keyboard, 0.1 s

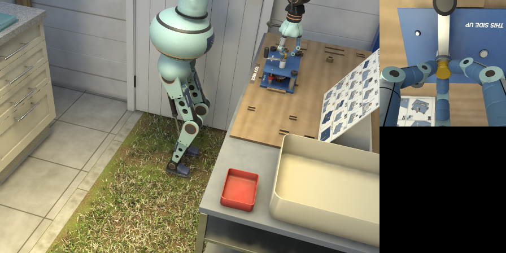R 463 759 1592, -1 100 1, 72 0 69, 15, tips 0 -16 146, 15 8 146, -12 7 146. Base. Camera 1755, 5 59 80, 100 -8 0

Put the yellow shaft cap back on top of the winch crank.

> f2 x2
